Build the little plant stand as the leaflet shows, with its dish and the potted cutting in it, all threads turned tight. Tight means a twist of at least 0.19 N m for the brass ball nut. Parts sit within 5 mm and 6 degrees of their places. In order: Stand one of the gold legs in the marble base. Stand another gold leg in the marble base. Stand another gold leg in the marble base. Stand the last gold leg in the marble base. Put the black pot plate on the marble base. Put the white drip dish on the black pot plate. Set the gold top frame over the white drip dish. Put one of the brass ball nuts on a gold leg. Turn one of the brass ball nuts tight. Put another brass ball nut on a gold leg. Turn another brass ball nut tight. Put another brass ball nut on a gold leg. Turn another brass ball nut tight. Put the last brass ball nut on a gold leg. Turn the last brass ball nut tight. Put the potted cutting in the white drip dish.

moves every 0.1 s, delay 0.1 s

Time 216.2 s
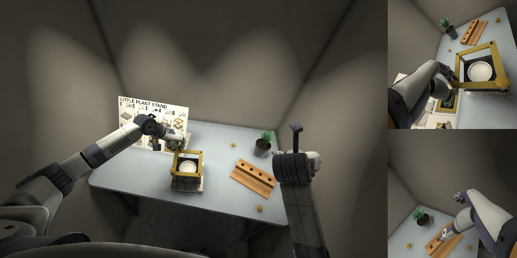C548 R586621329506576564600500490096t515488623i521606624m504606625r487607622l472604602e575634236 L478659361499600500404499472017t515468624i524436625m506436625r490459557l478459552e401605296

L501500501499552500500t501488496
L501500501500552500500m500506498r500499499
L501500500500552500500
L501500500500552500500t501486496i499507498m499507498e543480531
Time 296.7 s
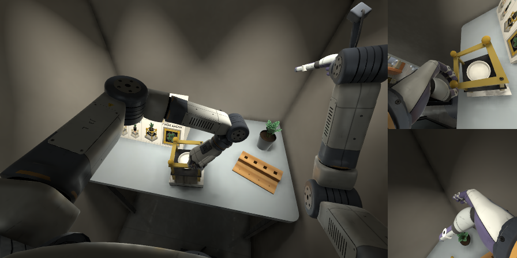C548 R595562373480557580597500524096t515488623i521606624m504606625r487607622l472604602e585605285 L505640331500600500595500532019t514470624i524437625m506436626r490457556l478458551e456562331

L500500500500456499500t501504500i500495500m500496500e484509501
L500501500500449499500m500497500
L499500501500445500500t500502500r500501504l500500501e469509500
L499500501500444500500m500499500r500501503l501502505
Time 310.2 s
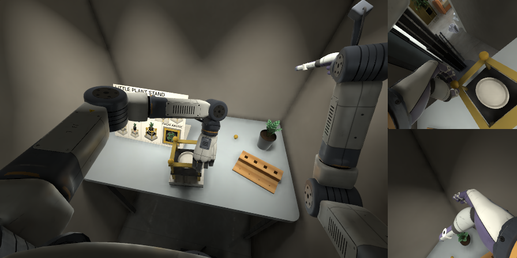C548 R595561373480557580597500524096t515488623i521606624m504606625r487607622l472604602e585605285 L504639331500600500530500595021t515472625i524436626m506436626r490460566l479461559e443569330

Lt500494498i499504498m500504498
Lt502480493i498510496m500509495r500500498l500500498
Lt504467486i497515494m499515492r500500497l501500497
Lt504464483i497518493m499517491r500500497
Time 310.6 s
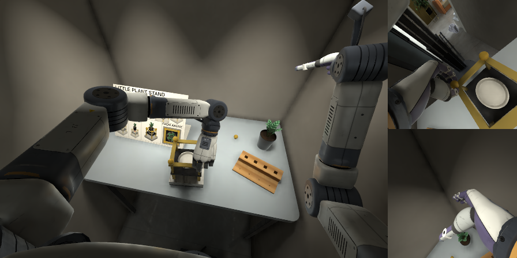C548 R595561373480557580597500524096t515488623i521606624m504606625r487607622l472604602e585605285 L504639331500600500530500595016t515469624i524438625m506438625r490460564l479461558e443569330

Li497519493m499518491r500500497l501499497
Lt505466484r500500497
Lr500500497l500500498
Lr500500497l500500498
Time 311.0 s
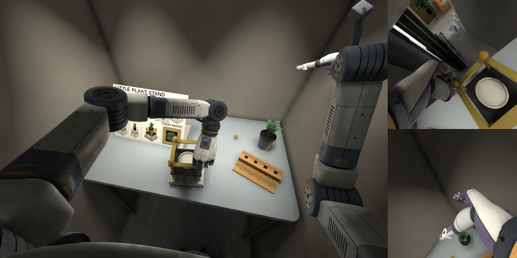C548 R595561373480557579597500524096t515488623i521606624m504606625r487607622l472604602e585605285 L504639331500600500530500595015t515468624i524438626m504439625r490460561l479460555e443569330

hold
L500498499i496520492r500499498l500499498
hold
hold
Lt504466484r500499499l500499499
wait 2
Ll502502504
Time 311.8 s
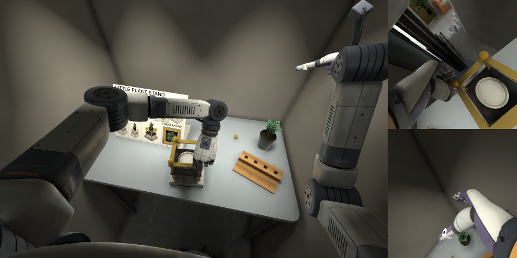C548 R595561373480557579597500524096t515488623i521606624m504606625r487607622l472604602e585605285 L504639330500600500530500595014t515468624i523438626m504440625r490459557l478459552e443569330

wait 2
Ll501502503
Lr499499499
Ll502502503
hold
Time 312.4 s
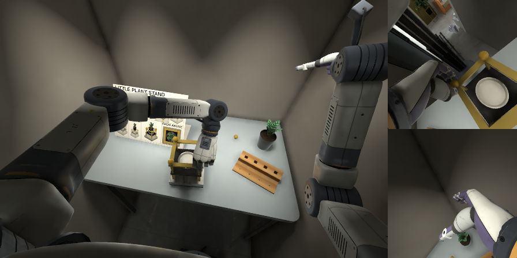C548 R595561373480557579597500524096t515488623i521606624m504606625r487607622l472604602e585605285 L505639330500600500530500595014t515468624i523438626m504440625r490458557l480463557e443569330

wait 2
L501498499500508500500
L501498499500517500500e512494501
L501498499500528500500
L501498499500538500500
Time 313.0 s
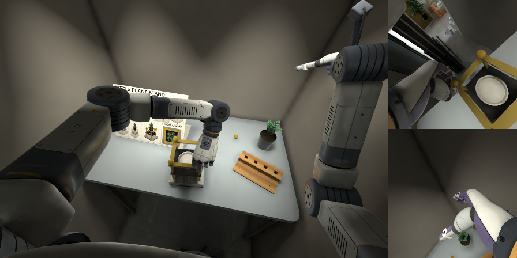C548 R595561373480557579597500524096t515488623i521606624m504606625r487607622l472604602e585605285 L505639330500600500541500591014t517468624i523438626m504441625r490458557l481463558e445568330

L500498499500542500500e521491500
L500498500500542500500
L500498500500533501500
L499499500500523501500
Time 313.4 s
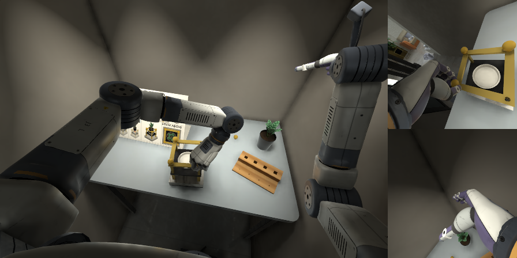C548 R595562373480557580597500524096t515488623i521606624m504606625r487607622l472604602e585605285 L505640330500600500587500549012t525467623i522436626m504445624r490458557l481463558e454565331

L499498501500512500500
hold
hold
hold
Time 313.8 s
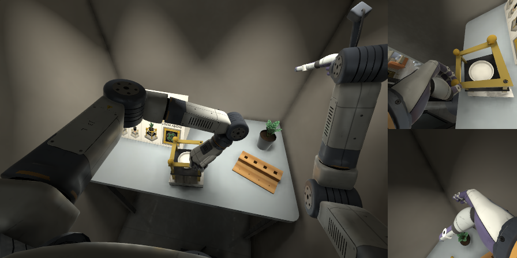C548 R595561373480557580597500524096t515488623i521606624m504606625r487607622l472604602e585605285 L505640330500600500594500535010t527466623i522436626m504446623r490458557l481463558e455564331

L500498501501499500500t494476490i499517494m501508495l500501501
L500498501501496500500t497492498i499506499m500503499e501495501
L500498501500491500500t500501500i499499500m500499500l500499500
L499498501500486500500t500503500i499497500m500497500l500499499
L499499501500479500500t500505499i499496499m500495499
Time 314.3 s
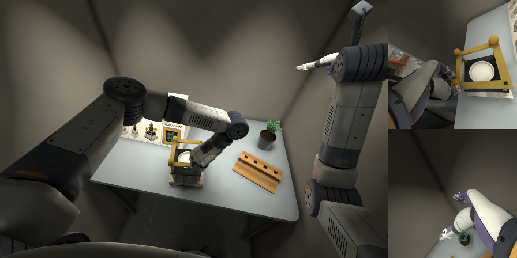C548 R595561373480557580597500524096t515488623i521606624m504606625r487607622l472604602e585605285 L505639330500600500591500542014t528467623i522433627m503444624r490457556l480463559e455563331

L499500501500472500500t493508500i501494499m500488500r500500502l500499501
L499501501500464500500t490507501i502497499m502487501r500502507l500499501
L499501501500459500500t491504501i502500499m503490501l500499500e479507500
L499501500500464499500t494501501i501502500m502497501r500500502l500499500
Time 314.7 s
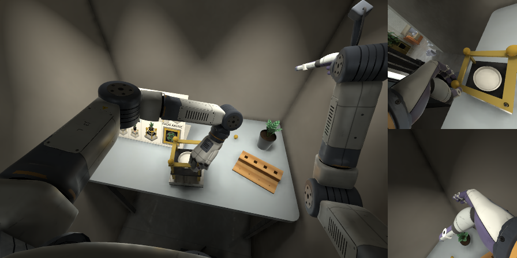C548 R595561373480557580597500524096t515488623i521606624m504606625r487607622l472604602e585605285 L505639330500600501570500572029t522474623i522429625m504433624r490458559l479463559e451566331

L500500500500472499500m501501500r500500502
L500500499499484500500t498500500m500502500r500501503l500499501
Lm500501500
L501500500500499500500t499500500r500500502
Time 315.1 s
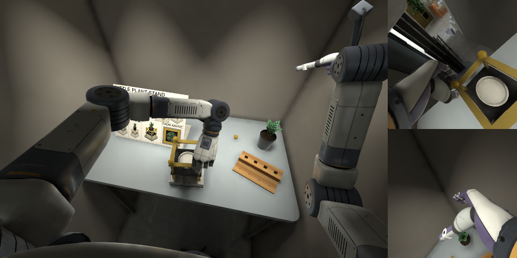C548 R595561373480557580597500524096t515488623i521606624m504606625r487607622l472604602e585605285 L505639331500600500535500594030t516476624i523431625m506430625r490459564l479462559e444568331

hold
Lt499496500i500505500m500504500
hold
Lt500496500i500505500m500504500
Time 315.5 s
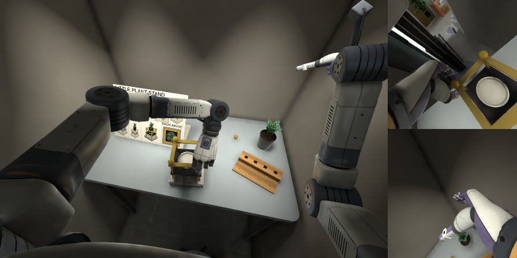C548 R595561373480557580597500524096t515488623i521606624m504606625r487607622l472604602e585605285 L505639331500600500534500594026t515474624i523433626m506433625r490460566l478461560e444568331

Lt500496500i500505500m500504500
Lt500496500i500501499m500504500
Lt500501500i500500499m500504500
Lt500499499i500503499m500499500
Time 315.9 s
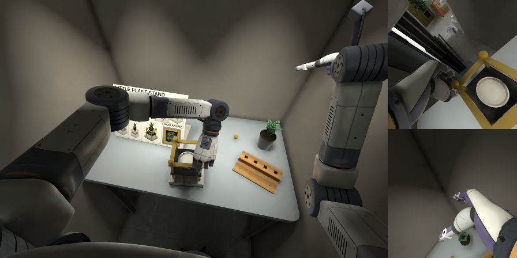C548 R595561373480557580597500524096t515488623i521606624m504606625r487607622l472604602e585605285 L505639331500600500534500594020t515471625i524436625m506437625r490460566l478461560e444568331

Lt501486496i499509498m500505498r500500499l501500498
Lt503475491i498514496m500510495r500500497l501500497
Lt503474491i498514496m500511495
Lr500500497l501500497
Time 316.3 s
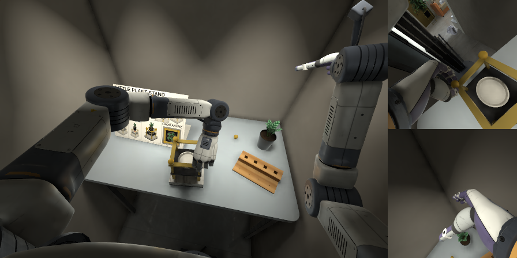C548 R595561373480557580597500524096t515488623i521606624m504606625r487607622l472604602e585605285 L505639331500600500534500594016t515469624i524437625m506438624r490460563l479461557e444568331

Li498515495m499510496r500500497
Lt503475491l501499497
Lt503474490r500500497
Lt503473489i497516494l500500498
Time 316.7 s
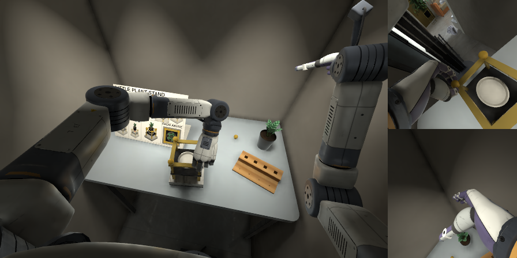C548 R595561373480557580597500524096t515488623i521606624m504606625r487607622l472604602e585605285 L505639331500600500534500594015t515469624i525437625m506439624r490460560l479461555e444568331

Lm500510495r500499497l500500498
Lt504472488
Li496517494m500511495l500499499
Lt504471488r500499499l500499499
Lt504471487i496518493
Lt504469486i496519493m500512495r500499499l500499499
Lt505467485i496520492m500513494l502501504
hold
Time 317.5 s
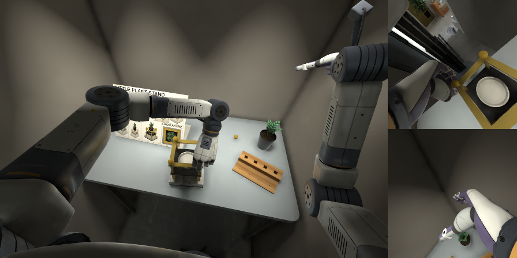C548 R595561373480557580597500524096t515488623i521606624m504606625r487607622l472604602e585605285 L505639331500600500534500594015t515468624i524437626m506439624r490458557l478459551e444568331

Lm499513494
Ll501502503
Lr499499499l501502503
Ll501502503
Ll502502503
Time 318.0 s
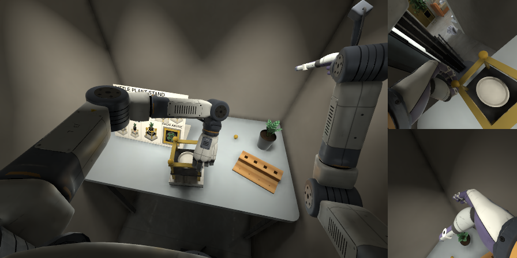C548 R595561373480557580597500524096t515488623i521606624m504606625r487607622l472604602e585605285 L505639331500600500534500594015t515468624i524437625m506440624r490457556l480462557e444568331

hold
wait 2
L500500500500507500500
L500500500500517500500
L500501499500529500500e519492501
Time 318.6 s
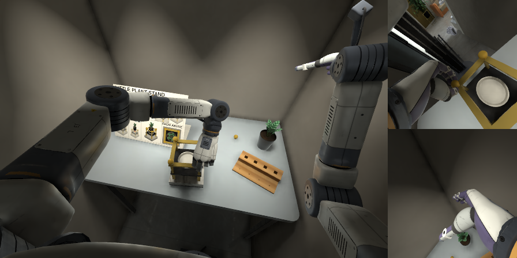C548 R595561373480557580597500524096t515488623i521606624m504606625r487607622l472604602e585605285 L505639330500600500541500591015t516468624i524437626m506440624r490457556l481464560e446568331

L500501500500538500500
L500500500500543500500
L499500501500541500500
L499500502500533500500e511491500
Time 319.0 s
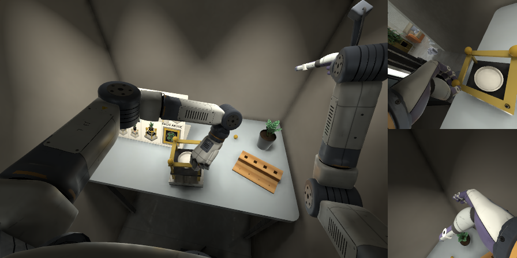C548 R595561373480557580597500524096t515488623i521606624m504606625r487607622l472604602e584605286 L505639330500600500578500563013t524467624i523436626m505443623r490457556l481464560e452565331

L499500502500523500500l500502503
L499500503501512500500t492470486m500507496
Lt490471487
Lm500505497
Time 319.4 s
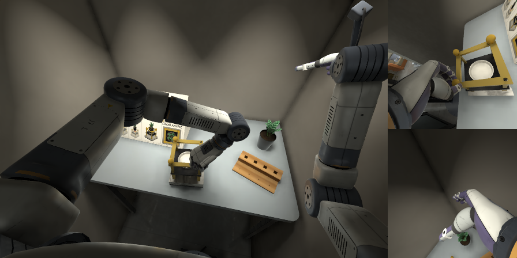C548 R595561373480557580597500524096t515488623i521606624m504606625r487607622l472604602e585605286 L505639330500600500595500532010t529465623i523435626m505446622r490457556l480466562e456563331

L499499502500500500500t489472487m501504497l501500500
Lt493479492i498517494m500503498
Lt497493498i499506498m500501499
Lt500501500i500499500m500499500l499500500
Lt500503500i499497500m500497500l499500500
Lt499505500i499496500m500495500l501500500
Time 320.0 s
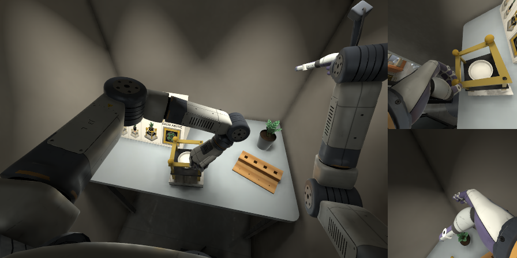C548 R595561373480557580597500524096t515488623i521606624m504606625r487607622l472604602e585605285 L505639330500600500595500531011t530465623i524433626m505445622r490457556l480466562e456563331

Lt492512501i500491499m501485502r500502504l500498499
Lt489511501i500496499m501482502r500501504l500497498
Lt490507501m502484502r500502507l500498499
Lt493502501i500502500m501496501r500500504l500497499
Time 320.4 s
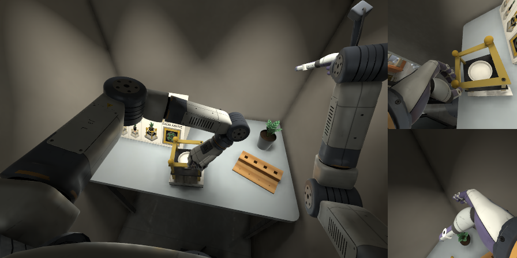C548 R595561373480557580597500524096t515488623i521606624m504606625r487607622l472604602e585605285 L505639330500600500595500531032t523476624i523426625m505431624r490458559l479465561e456563331

Lm501502501r500500503l500497499
Lt498500500r500500502
Lt499500500m500502500r500500502
Lr500500502
